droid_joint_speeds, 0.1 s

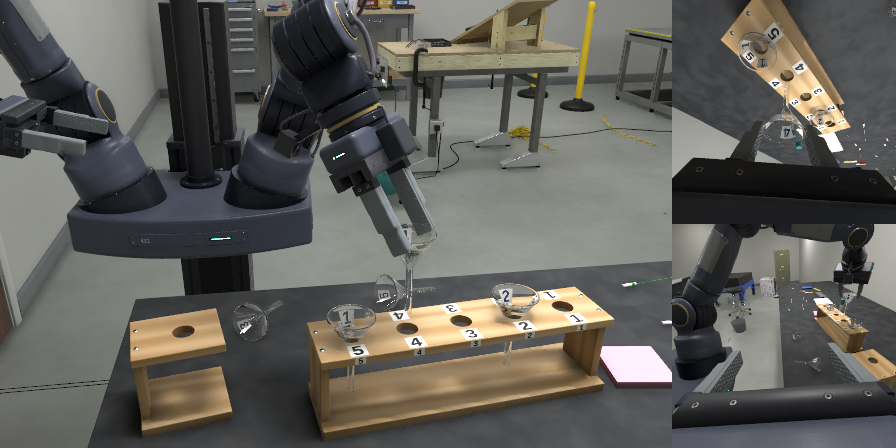R joints -2 16 -13 115 59 80 48, 380 -79 266, -3 97 -23, 100 4 2, 110. L joints -5 38 0 66 -51 67 75, 636 325 220, 28 43 -86, -83 55 0, 53. Torso joints 518. Camera 1222 210 485, -92 6 -40, 6 100 -1

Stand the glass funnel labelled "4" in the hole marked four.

[0.00, -0.01, 0.00, 0.00, 0.00, 0.00, 0.00, 0.00, 0.21, 0.08, 0.19, 0.26, -0.25, -0.23, 0.28, 0.57, -0.001]
